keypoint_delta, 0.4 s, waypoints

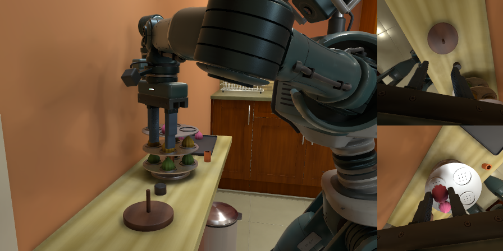R -101 112 853, 1 100 0, 81 -1 58, 31. L -55 159 591, -1 100 1, -66 -2 75, 46. Base. Camera 1188, 0 21 98, 100 -1 0

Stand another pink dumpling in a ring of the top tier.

R497503488505499501497500496 L500500500 B500500500
